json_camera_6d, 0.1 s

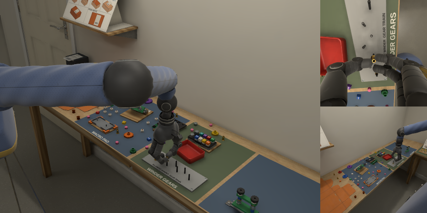R 24 215 1380, -1 87 49, -80 28 -53, 1, tips 0 -13 159, 15 12 161, -15 9 159. Base. Camera 1699, 1 -87 -49
{"arm": {"position": [0.024, 0.215, 1.380], "rotation": [0.598, 0.394, -0.698, -0.802, 0.284, -0.526], "gripper": 0.001, "thumb": [0.000, -0.013, 0.159], "index": [0.015, 0.012, 0.161], "middle": [-0.015, 0.009, 0.159]}, "base": [0.000, 0.000, 0.000]}

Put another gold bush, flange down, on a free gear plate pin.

{"arm": {"position": [0.023, 0.222, 1.384], "rotation": [0.598, 0.395, -0.697, -0.801, 0.284, -0.526], "gripper": 0.000, "thumb": [0.000, -0.012, 0.158], "index": [0.015, 0.008, 0.159], "middle": [-0.015, 0.008, 0.159]}, "base": [0.000, 0.000, 0.000]}
